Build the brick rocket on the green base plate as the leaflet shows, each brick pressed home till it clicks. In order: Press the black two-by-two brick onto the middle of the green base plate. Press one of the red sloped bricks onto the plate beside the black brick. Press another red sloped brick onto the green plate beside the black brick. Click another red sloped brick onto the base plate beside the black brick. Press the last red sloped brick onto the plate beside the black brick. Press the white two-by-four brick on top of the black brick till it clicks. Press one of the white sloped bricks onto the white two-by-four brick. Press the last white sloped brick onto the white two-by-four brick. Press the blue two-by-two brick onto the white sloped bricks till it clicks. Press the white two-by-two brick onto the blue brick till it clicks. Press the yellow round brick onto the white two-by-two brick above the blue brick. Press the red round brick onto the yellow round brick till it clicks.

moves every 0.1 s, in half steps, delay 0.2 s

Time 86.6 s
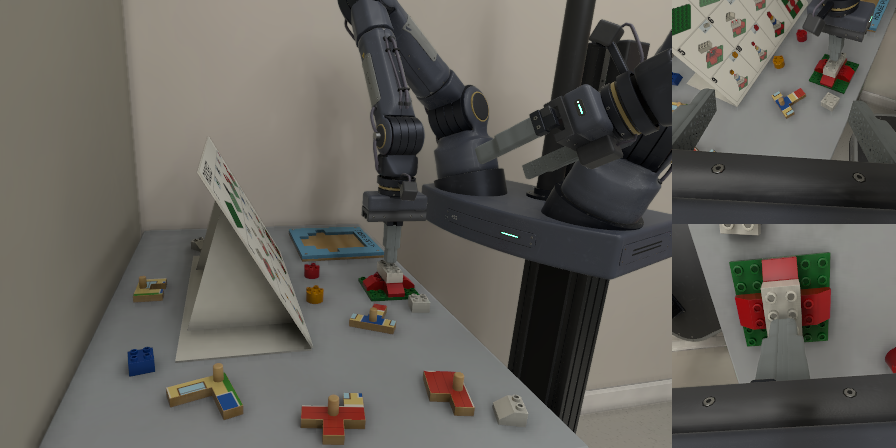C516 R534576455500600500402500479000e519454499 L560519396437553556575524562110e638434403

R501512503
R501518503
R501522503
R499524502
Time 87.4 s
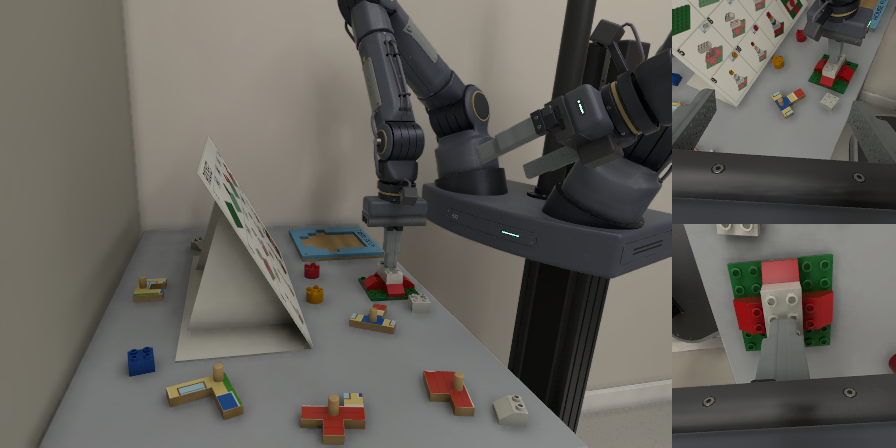C516 R534578455500600500402500479000e518456497 L560519396437553556575524562110e637434403

R501500503
hold
hold
hold
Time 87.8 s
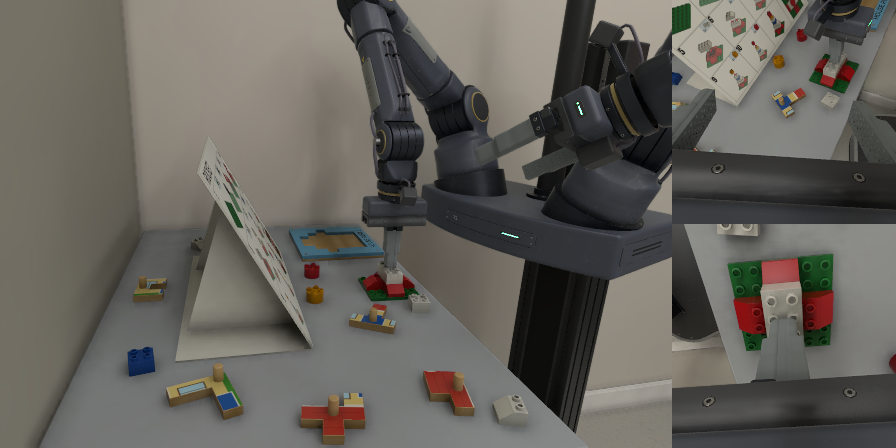C516 R534578455500600500402500479000e518456498 L560520395437553556575524562110e638435403

R501498503500500500540
R501488503500500500540
R501474503500500500540
R503456512500500500540
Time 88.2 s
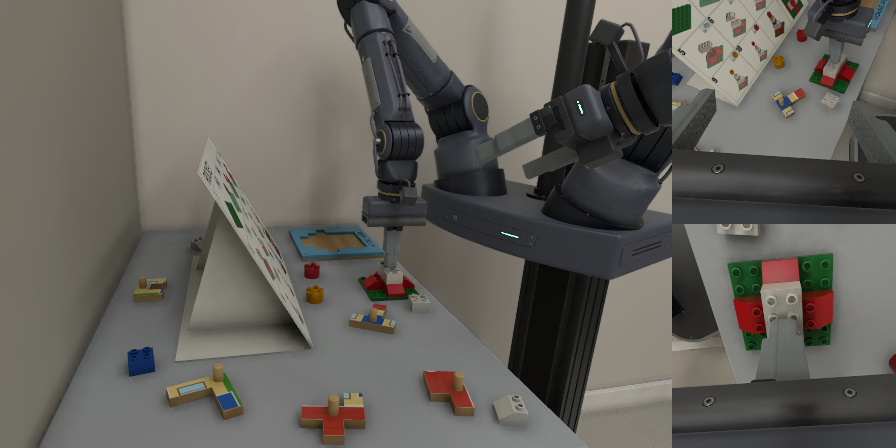C516 R534578455500600500402500479000e518456498 L560519395437553556575524562110e638434403

R505446528500500500540
R504454559500500500540
R503468585500500500540
R497480599500500500540
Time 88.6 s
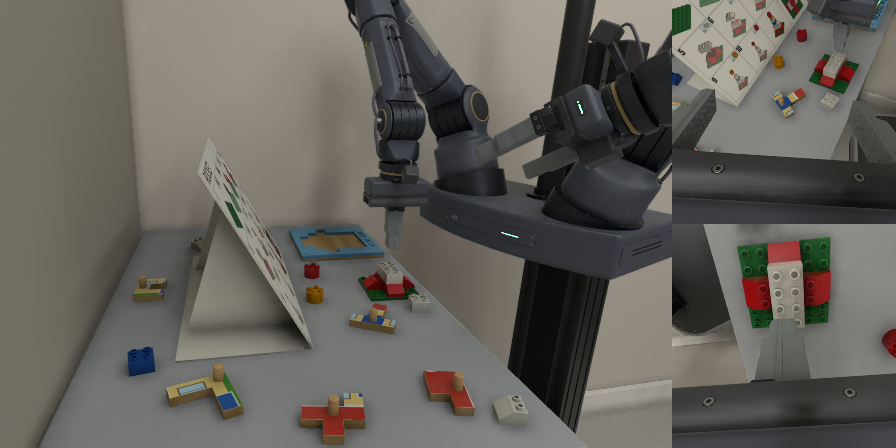C516 R535568459500600500402500479006e521450505 L560519396437553556575524562110e638434403

R489488607500500500528
R480492607
R471496603
R460498598
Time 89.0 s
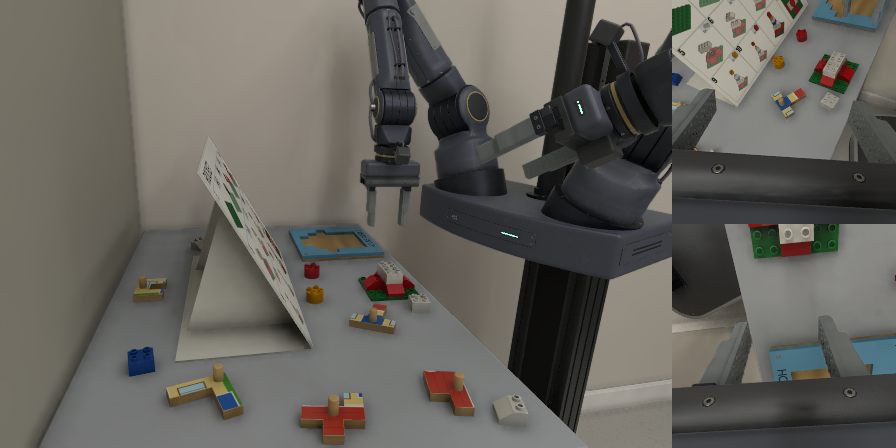C516 R533564481500600500402500479056e526442523 L560519396437553556575524562110e638434403

R453498595
R444498589
R436498583
R429500575502498501500
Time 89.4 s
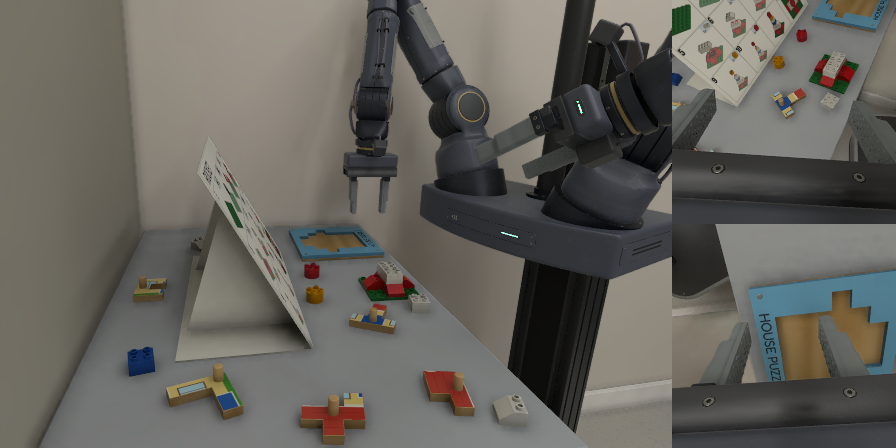C516 R522564504500600500402500479056e534438543 L560519396437553556575524562110e638434403

R420500571502496501500
R414500560503490499500e484520530
R410500554508484497500e470528524
R411502546517480492500
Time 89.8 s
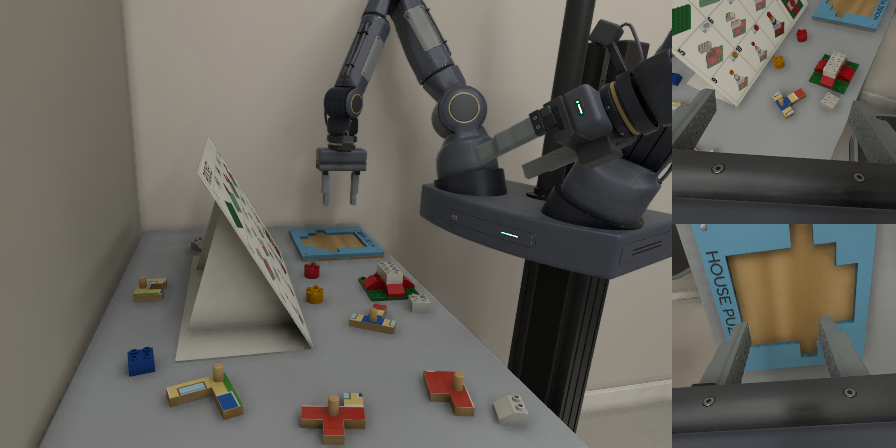C516 R504564519501600501403501476056e534440551 L560519396437553556575524562110e638434403

R410502538524480491500
R410502529527482488500
R410502521528482486500
R405504512522480486500
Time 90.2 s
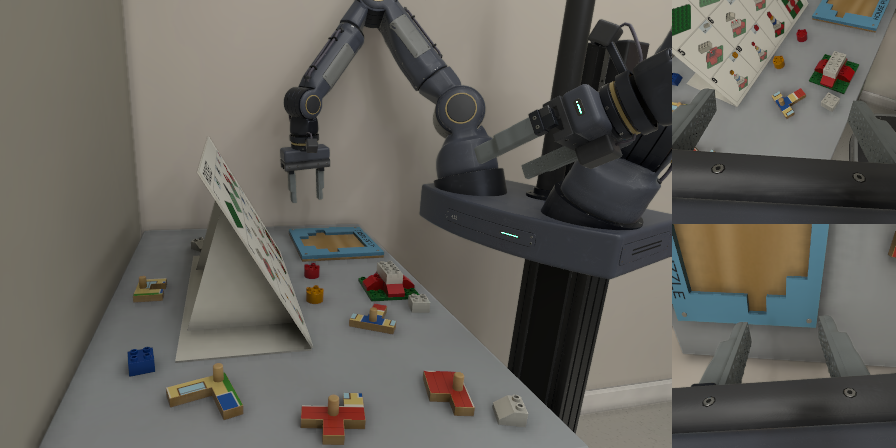C516 R487564527506599514407511465056e526446551 L560519396437553556575524562110e638434403

R402506499510478487500
R402510489496476489500
R409512479484476493500
R420512473477476498500
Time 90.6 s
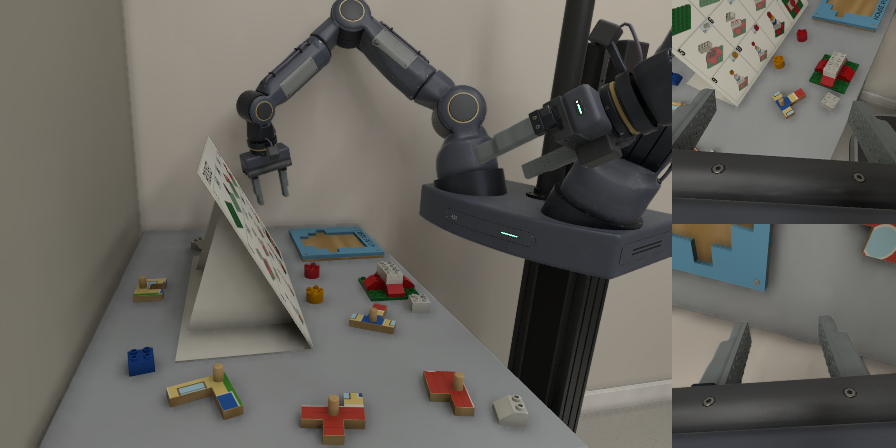C516 R466566529514595527416526453056e512459545 L560519396437553556575524562110e638434403

R429512468471478500500
R437514465470478499500
R442516463471478502500
R446518458472478503500
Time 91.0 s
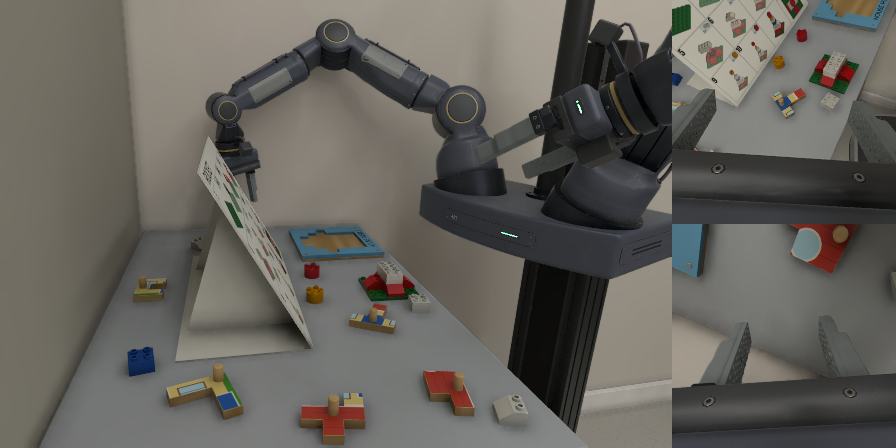C516 R448569522514598511426518435056e503472545 L560519396437553556575524562110e638434403

R448520455475478502500
R456524456480482500500
R464524458487486501500
R478518470494490499500
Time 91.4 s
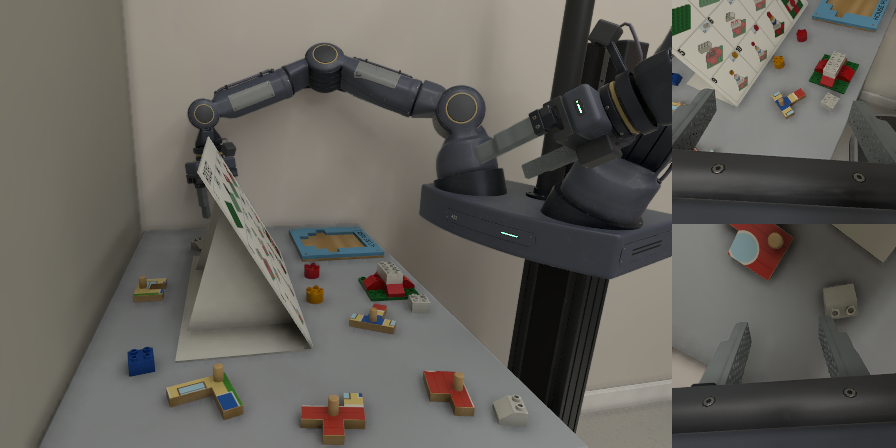C516 R436574513514599494438504421056e498485544 L560519396437553556575524562110e638434403

R489510482
R495502491
hold
R502498501
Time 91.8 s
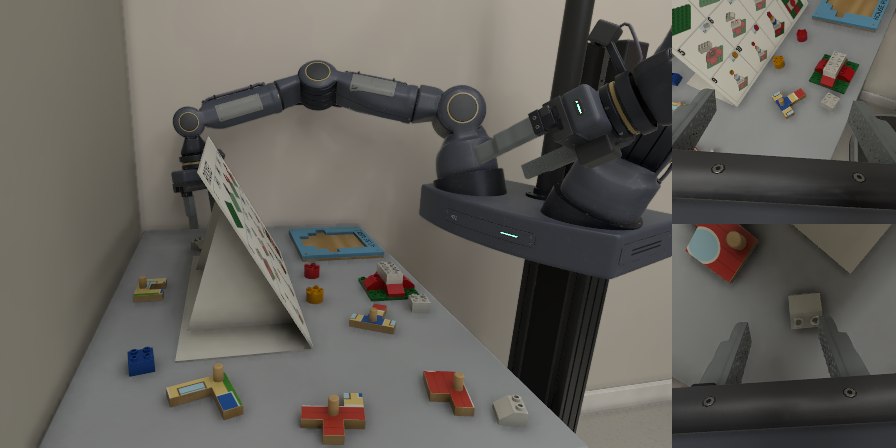C516 R432577507515598490443501418056e494496537 L560519396437553556575524562110e638434403

hold
hold
hold
R504496500
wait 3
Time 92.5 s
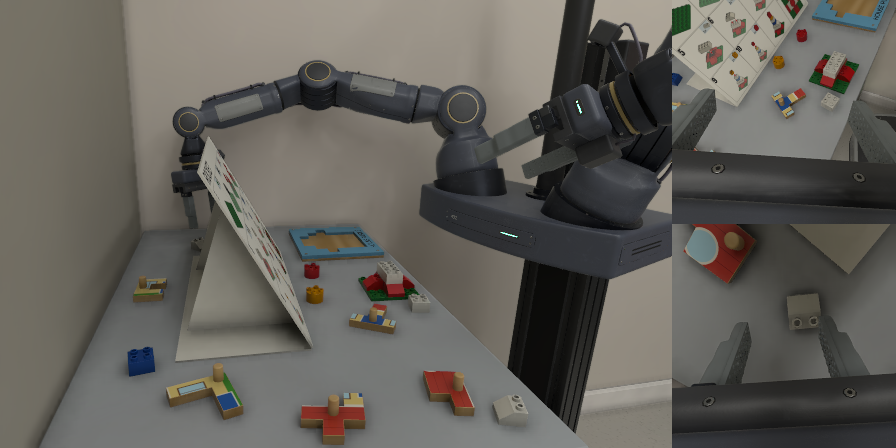C516 R432577507515598490443501418056e494496536 L560519396437553556575524562110e638434403

R499502493499498502500
R495508487
R492522479500498500500
R493532477500498500500
R496536485500498500500
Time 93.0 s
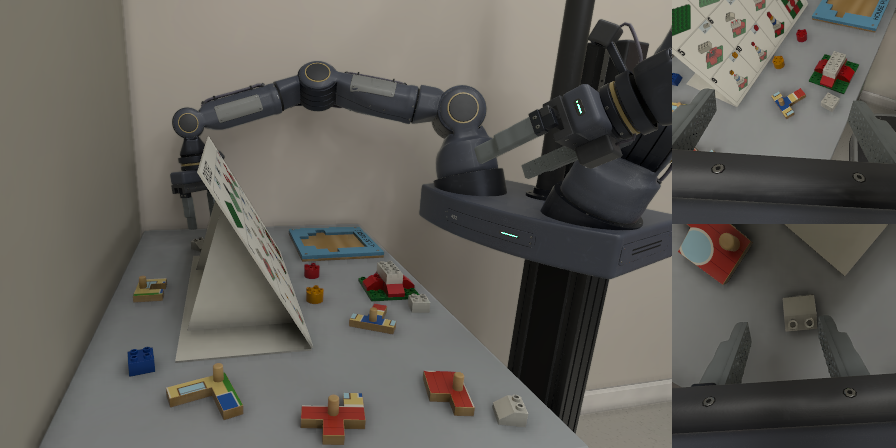C516 R431578506514599490444500417056e494497535 L560519396437553556575524562110e638434403

R500532496
R503524499
R504514502
hold
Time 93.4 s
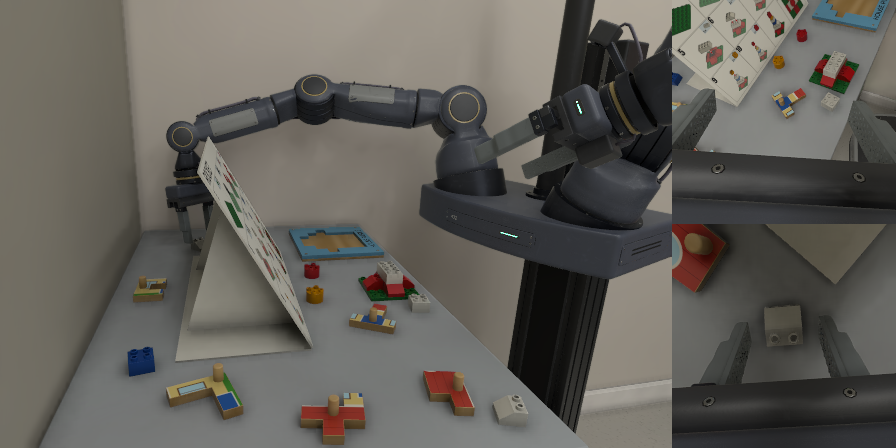C516 R430586502515598490445500417056e493504530 L560519396437553556575524562110e638434403

hold
hold
R503498499500500500460
R503498499500500500460
R502498501500500500460
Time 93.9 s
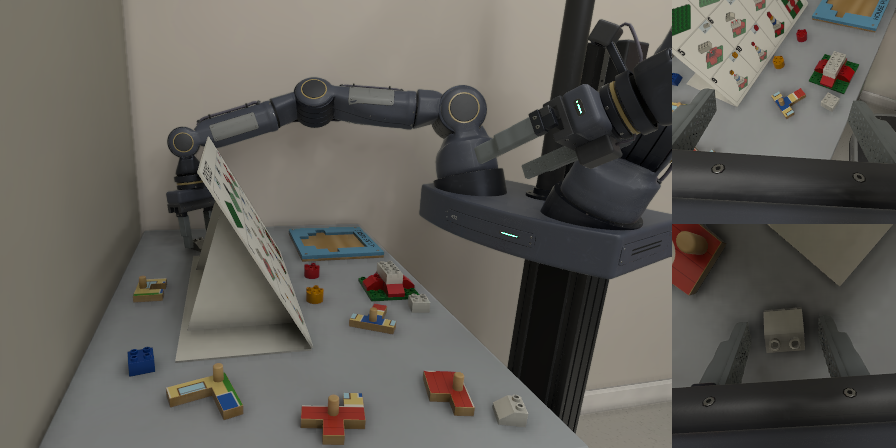C516 R430588502515598490445500417056e493506530 L560519396437553556575524562110e638434403

R502498501500500500460
R503498499500500500464
hold
R504492502
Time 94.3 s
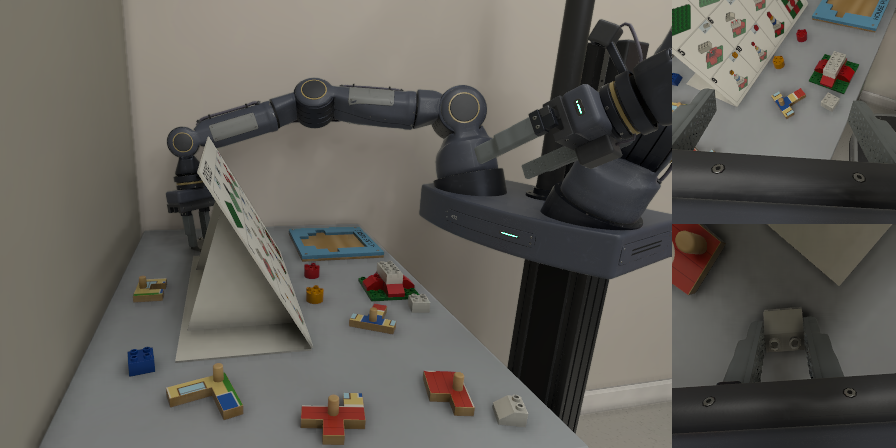C516 R430588502515598491445500417031e493506530 L560519396437553556575524562110e638434403

R504480502
R501458503
R500430504
R500412511
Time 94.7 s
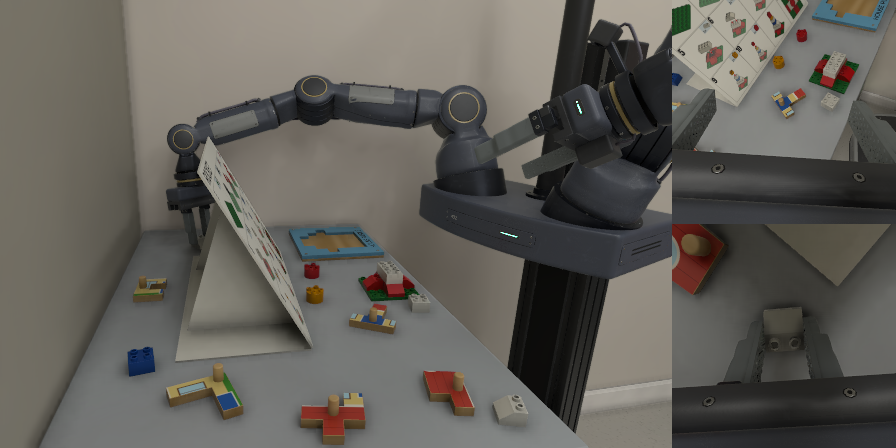C516 R430585502515598491445500417031e493504530 L560519396437553556575524562110e638434403

R495400520
R497400527
R497396531
R503396532500502500500
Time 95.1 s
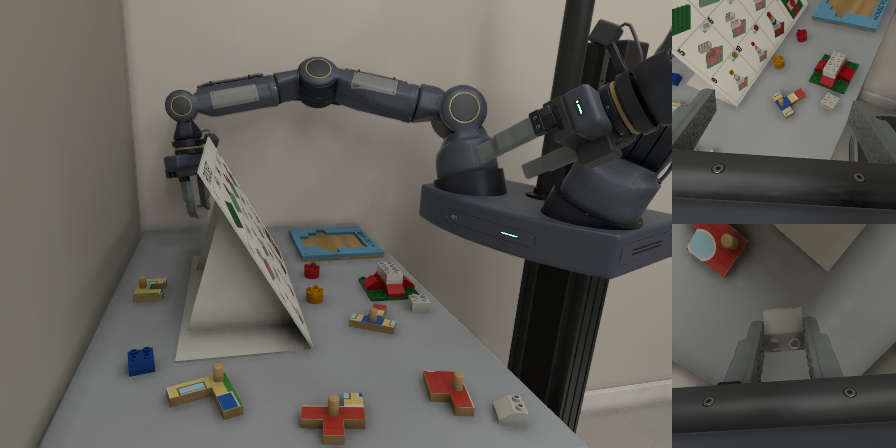C516 R429566505515598491445500417031e494494532 L560519396437553556575524562110e638434403

R512400532501508498500e514458517
R531406529506510496500e521446527
R553416519511506494500
R574434501514502493500
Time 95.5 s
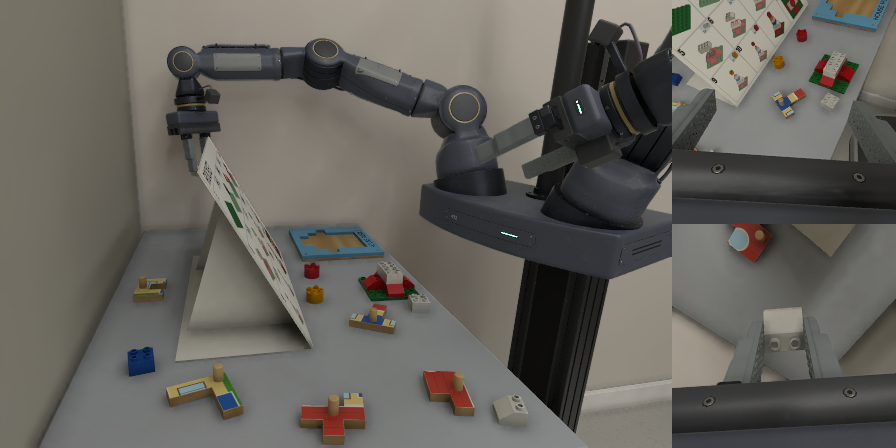C516 R430544512515598491441501419031e497484535 L560519396437553556575524562110e638434403

R593458483517500492500
R601480471514504493500
R601496460511510496500
R595508455507518499500
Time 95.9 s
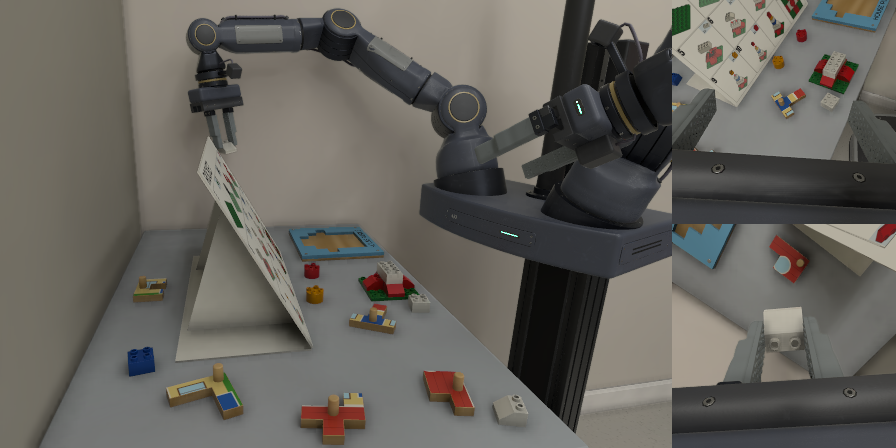C516 R447532511519598502440513421031e505467542 L560519396437553556575524562110e638434403

R588514450501526503500
R577516451495532506500
R565516457492536507500
R559516461490536507500
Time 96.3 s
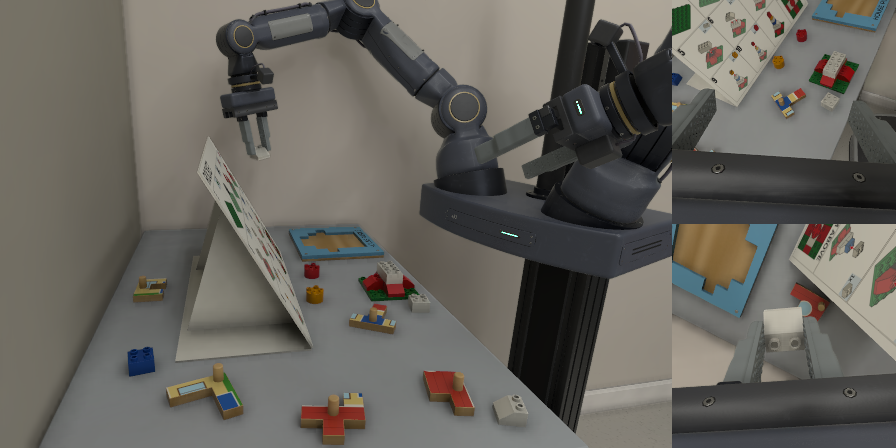C516 R468534500518598501426514434031e517452545 L560519396437553556575524562110e638434403

R554514463490534507500
R552514462490534507500
R553516460490534507500
R561522457490534507500
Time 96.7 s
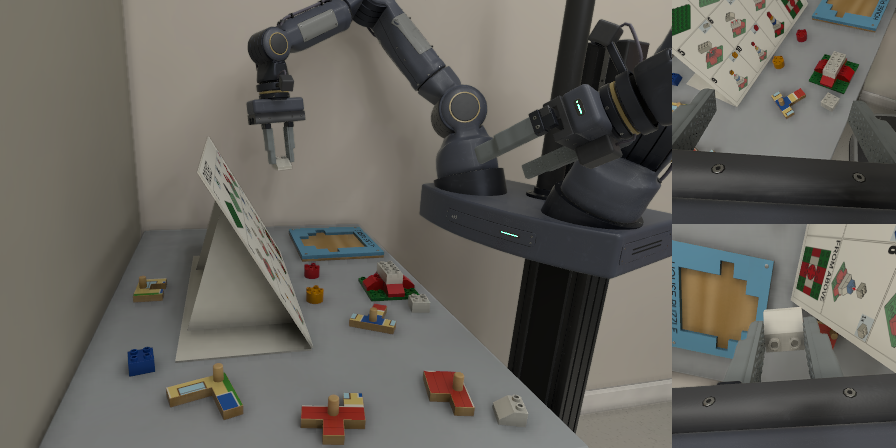C516 R479537493512599492412507453031e523447546 L560519396437553556575524562110e638434403

R571526451491530505500
R578530445495524502500
R581532442497514501500
R580534444
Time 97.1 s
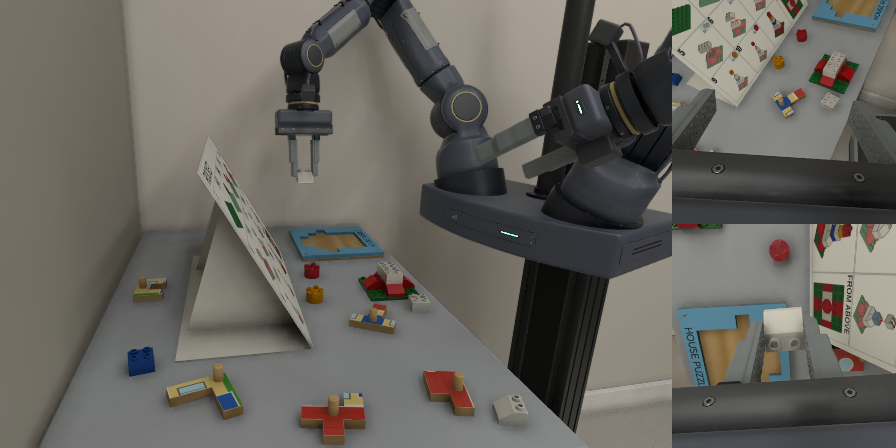C516 R495544481504599483403500477031e529441543 L560519396437553556575524562110e638434403

R583536443
R584538441e478510451
R578538443
R578540443
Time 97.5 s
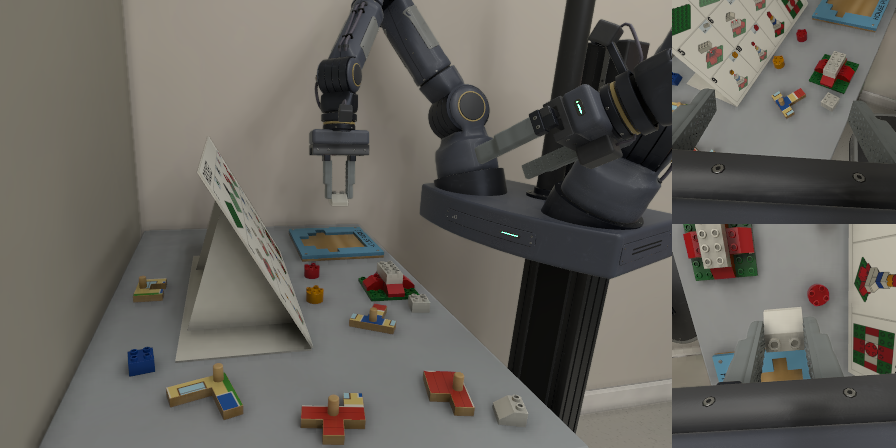C516 R511551469504599483402500479031e527441537 L560519396437553556575524562110e638434403

R576544444
R571546449
R562548456
R543546467
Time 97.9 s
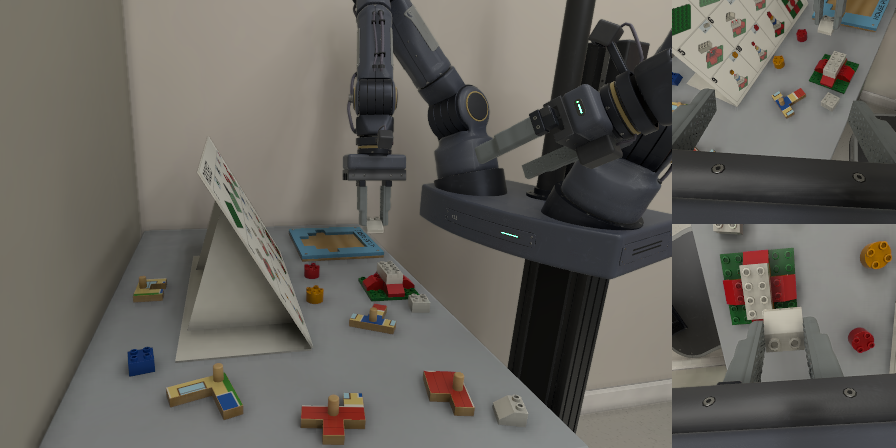C516 R527561457504599483402500479031e524444521 L560519396437553556575524562110e638434403

R523546484
R509540495
R502526501
R501514503
